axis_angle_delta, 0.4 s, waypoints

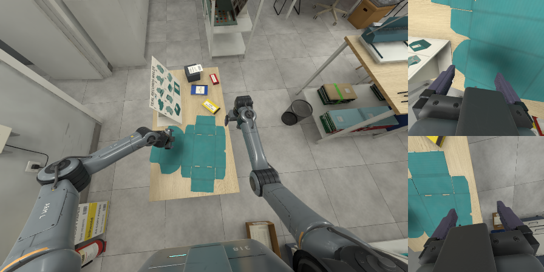R 579 -229 981, 0 0 -100, 0 -100 0, 94. L 539 180 907, 35 -8 -93, -93 11 -36, 94. Base. Camera 215 -5 1746, 36 -3 -93, -9 -100 0

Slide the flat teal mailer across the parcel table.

right position: 0.0 0.0 0.0
left position: -0.6 3.3 -0.6; rotation: 0.59 0.78 -0.19 3.9
